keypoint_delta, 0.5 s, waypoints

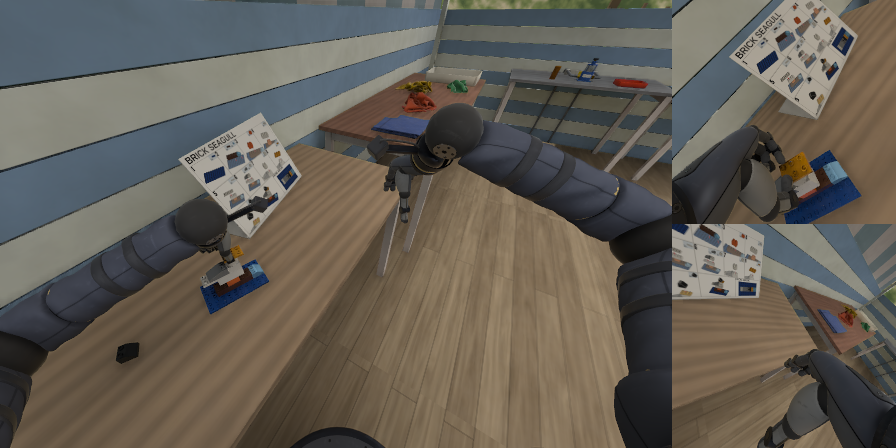R 137 320 433, 0 100 0, -11 0 99, 96, tips 15 -12 123, 21 106 124, 4 106 125, -13 107 122, -28 104 102. L -269 438 377, -2 100 4, 62 4 -78, 8, tips 18 -29 107, 18 -61 108, 6 -43 74, -10 -40 66, -21 -40 60. Base. Camera 561, 0 67 74, 100 0 0

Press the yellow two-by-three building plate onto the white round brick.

R500500500 L500503501495500505505501492t500494500i500505500m500499499r500500500l500500500 B500500500
